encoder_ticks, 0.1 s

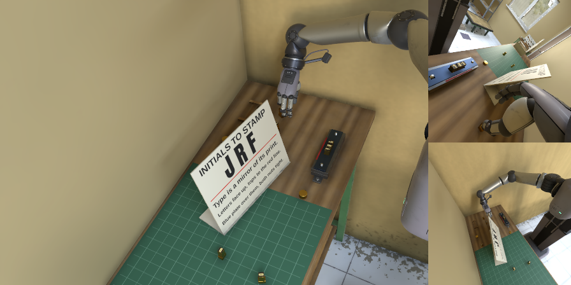R joints 86 62 73 64 -44 -76 -103, 484 -323 113, -1 0 -100, -4 100 0, 44, tips 12 11 105, 20 68 105, 6 68 105, -8 34 55. Torso joints 830. Base. Camera 136 542 1023, 40 -54 -74, -87 -47 -13
3028,2756,2874,2777,1549,1189,880,44,12,11,105,20,68,105,6,68,105,-8,34,55,830,0,0,2048

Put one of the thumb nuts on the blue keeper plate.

3014,2703,2867,2682,1597,1332,1050,45,13,11,104,20,68,105,6,68,105,-8,34,55,830,0,0,2048
